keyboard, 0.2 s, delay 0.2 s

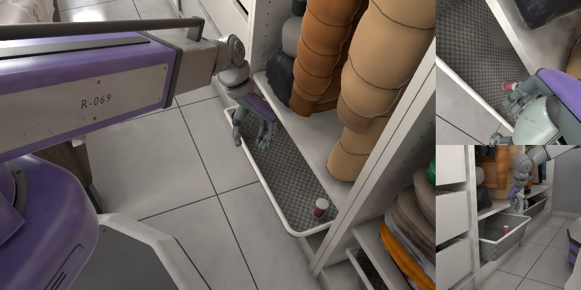R 76 693 549, -18 86 -48, 93 31 21, 40, tips 15 20 122, 21 75 123, 4 75 123, -12 75 120, -28 78 107. Camera 921, 0 79 61, 100 0 0

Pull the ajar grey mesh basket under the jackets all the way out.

> f17
